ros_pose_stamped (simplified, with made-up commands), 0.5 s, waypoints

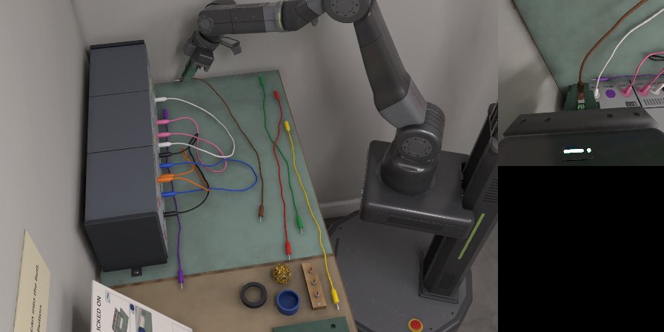R 716 -71 85, 45 20 -87, -39 92 0, 10. Base. Camera 263 1071 1130, 15 -63 -77, -97 -22 -1
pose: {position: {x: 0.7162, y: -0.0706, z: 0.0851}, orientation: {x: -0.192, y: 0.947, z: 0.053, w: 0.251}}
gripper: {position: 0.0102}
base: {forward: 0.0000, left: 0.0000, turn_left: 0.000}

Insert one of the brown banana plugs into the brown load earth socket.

pose: {position: {x: 0.7626, y: -0.0623, z: 0.0545}, orientation: {x: -0.184, y: 0.948, z: 0.051, w: 0.255}}
gripper: {position: 0.0000}
base: {forward: -0.0001, left: 0.0000, turn_left: 0.000}
